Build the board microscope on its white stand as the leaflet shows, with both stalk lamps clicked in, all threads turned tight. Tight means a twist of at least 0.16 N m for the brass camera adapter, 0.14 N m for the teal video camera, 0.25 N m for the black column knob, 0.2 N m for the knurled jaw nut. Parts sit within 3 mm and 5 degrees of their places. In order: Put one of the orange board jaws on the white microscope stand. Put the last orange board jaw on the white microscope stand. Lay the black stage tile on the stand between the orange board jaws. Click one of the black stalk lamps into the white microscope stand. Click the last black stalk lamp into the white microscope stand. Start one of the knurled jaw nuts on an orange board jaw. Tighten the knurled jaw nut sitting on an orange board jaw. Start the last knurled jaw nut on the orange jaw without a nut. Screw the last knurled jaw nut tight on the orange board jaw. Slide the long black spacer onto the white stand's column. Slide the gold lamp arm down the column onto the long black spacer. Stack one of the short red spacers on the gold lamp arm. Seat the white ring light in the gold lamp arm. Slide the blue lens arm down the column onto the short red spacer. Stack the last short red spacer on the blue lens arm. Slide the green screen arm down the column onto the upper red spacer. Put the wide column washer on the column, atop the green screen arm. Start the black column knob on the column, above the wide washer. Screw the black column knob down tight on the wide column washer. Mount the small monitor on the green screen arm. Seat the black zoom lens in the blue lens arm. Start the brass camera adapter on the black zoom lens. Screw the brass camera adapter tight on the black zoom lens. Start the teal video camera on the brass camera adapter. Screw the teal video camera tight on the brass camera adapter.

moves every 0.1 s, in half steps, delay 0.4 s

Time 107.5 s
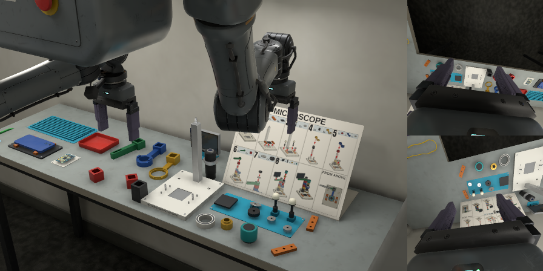C526 R542643549500600500418500557094e515591463 L443636530500600500418500557094e379595467

hold
B502502500
B508508500
B516516501
B524523502
B531530502
B537535502
B541539502
B543543502
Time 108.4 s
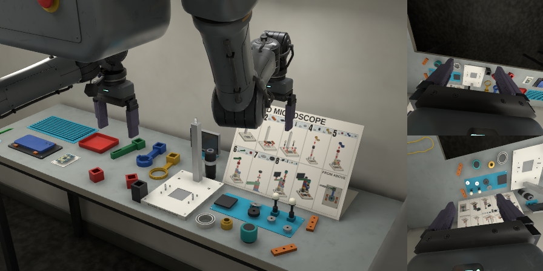C526 R541643556500600500418500557094e514591468 L441636536500600500418500557094e378595472

B545545502
B546545502
B545544502
B543541502
B539538502
